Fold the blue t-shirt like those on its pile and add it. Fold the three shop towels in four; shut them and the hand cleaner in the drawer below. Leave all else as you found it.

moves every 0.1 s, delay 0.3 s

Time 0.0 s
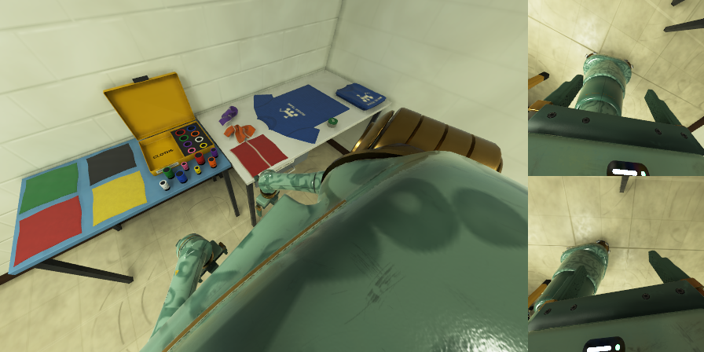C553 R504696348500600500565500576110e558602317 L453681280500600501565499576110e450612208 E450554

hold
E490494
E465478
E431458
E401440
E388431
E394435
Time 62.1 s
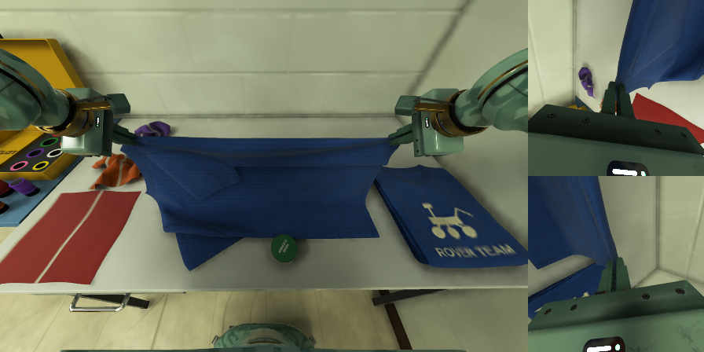C548 R578566334500579561499439579004e632545258 L422566333500579561500561421004e367545258 E500549

R500499488 L501500488 B512500500
R500500488 L500499488 B511500500
R500500489 L500499489 B510500500
R501500491 L500499491 B509500500
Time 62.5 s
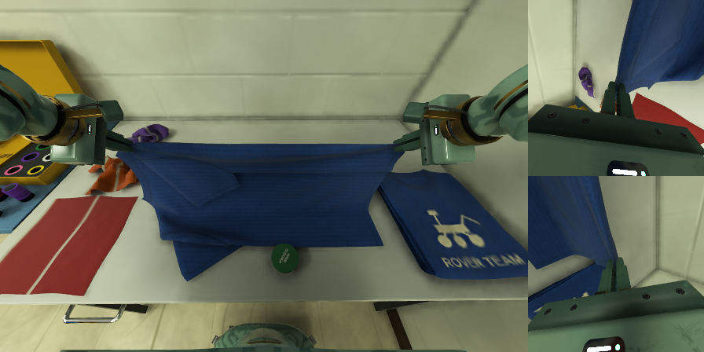C548 R578566329500579561499439579004e633544254 L422566328500579561500561421004e366544254 E500549

R501499492 L500499492 B508500500
R500499493 L500500493 B507500500
R500499493 L500500494 B506500500
R500499494 L500499495 B505500500
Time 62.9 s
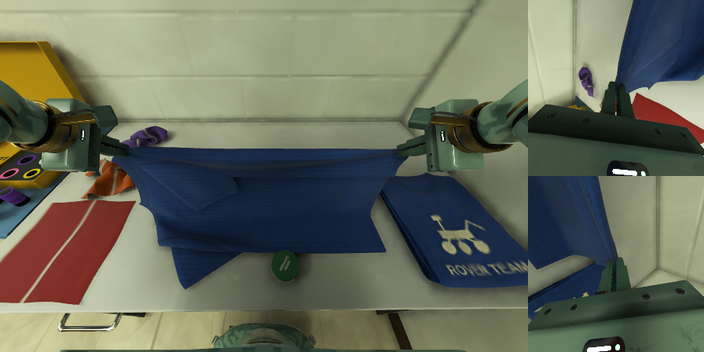C548 R578566325500579561499439579004e634543251 L422566324500579561500561421004e365543252 E500549

L500499496 B503500500
R500500498
B501500500
hold
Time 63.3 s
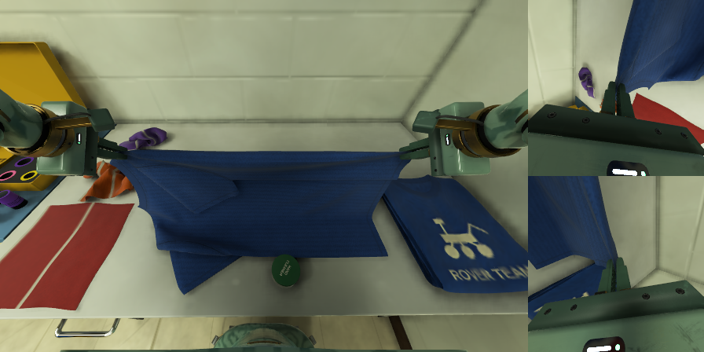C549 R578566323500579561499439579004e635542250 L422566322500580561500561420004e364542250 E500549

hold
hold
hold
hold
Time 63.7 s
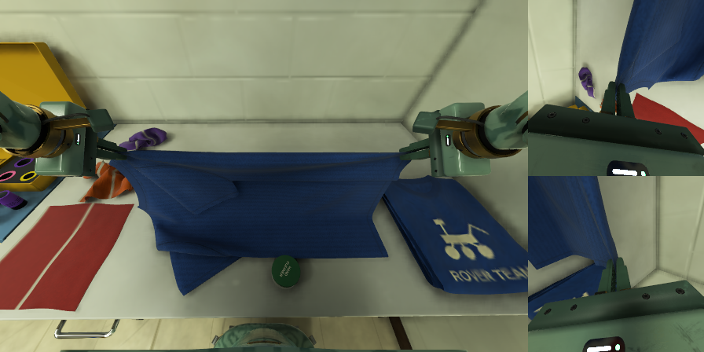C549 R578566323500579561499439579004e635542249 L422566322500580561500561420004e364542250 E500549

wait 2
R500503503 L500503503499500500500
R500506506499500500500 L500507506
R500511511497500500500 L500511511497500500500
R500513514496500500500 L500513514497500500500
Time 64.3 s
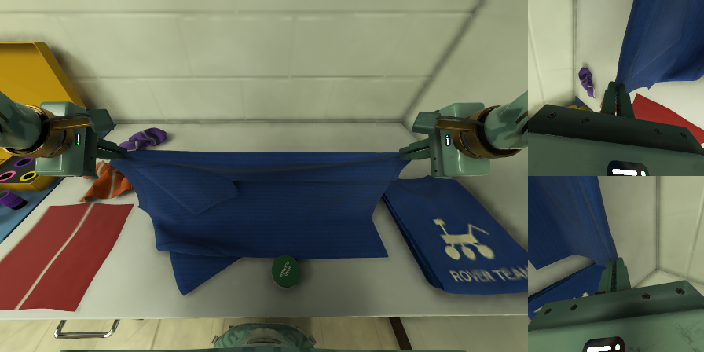C548 R578567323500579561499439579004e635543250 L422566323500580560500560420004e365543251 E500549

R500515515496500500500 L500515516496500500500
R500515515497500500500 L499515516497500500500
R500515515497500500500 L500515515497500500500
R499514515497500500500 L500515515497500500500
